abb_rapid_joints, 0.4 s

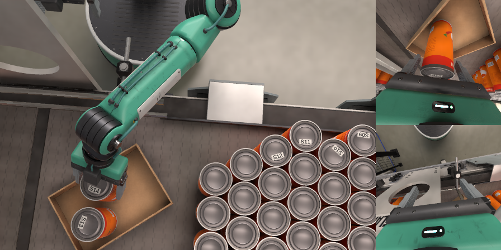R joints 101 24 -83 106 103 -98 84, 500 -31 268, 0 0 -100, 0 100 0, 110. L joints 74 7 -57 51 48 -74 19, 865 52 133, 46 -14 -87, 29 96 0, 91. Torso joints 690. Camera 901 261 1074, -20 -2 -98, -8 100 0
T_ROB_R: MoveAbsJ [101.3,23.8,-83.5,106.4,103.0,-97.6,84.0], vmax, fine, tool0;
T_ROB_R: g_MoveTo 110.0;
T_ROB_L: MoveAbsJ [74.1,6.6,-57.1,50.6,47.9,-74.5,19.1], vmax, fine, tool0;
T_ROB_L: g_MoveTo 90.7;
Set_torso [689.9];

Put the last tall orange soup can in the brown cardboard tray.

T_ROB_R: MoveAbsJ [101.4,23.8,-83.4,106.4,103.0,-97.6,84.0], vmax, fine, tool0;
T_ROB_L: MoveAbsJ [75.5,6.7,-56.5,51.1,48.3,-76.3,19.1], vmax, fine, tool0;
